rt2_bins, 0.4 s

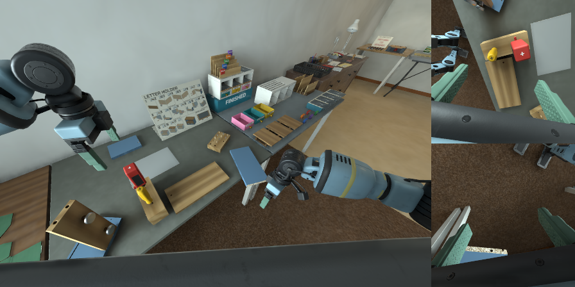R 383 -247 841, -10 11 -99, -63 76 15, 100. L 409 278 1131, -1 1 -100, 99 12 0, 100. Base. Head -3 45. Camera 124 -5 1423, 71 -4 -70, -5 -100 0

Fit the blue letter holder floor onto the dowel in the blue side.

0 134 135 123 178 118 75 24 128 128 128 128 128 128 22 128 128 128 128 128
